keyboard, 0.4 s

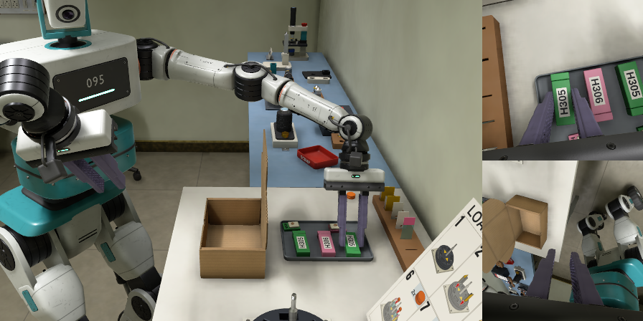R -219 391 715, 18 80 57, -98 21 1, 26. L 255 657 923, -2 93 -37, -100 0 5, 30. Base. Camera 680, 0 44 90, 100 0 0

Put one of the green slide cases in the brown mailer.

L> a1 r18 w1 x2
